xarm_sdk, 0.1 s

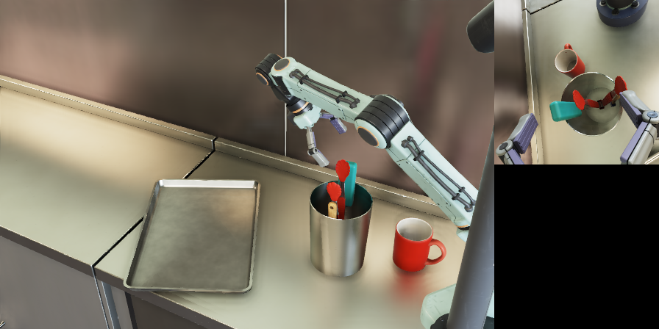R 360 106 307, -37 -49 -79, -63 76 -17, 88. Camera -482 628 975, 75 -30 -58, -40 -92 -4
arm.set_servo_cartesian([359.9, 105.8, 306.6, -167.5, -36.3, -147.7])
arm.set_gripper_position(813)

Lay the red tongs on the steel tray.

arm.set_servo_cartesian([359.1, 129.1, 285.2, -167.8, -41.0, -143.3])
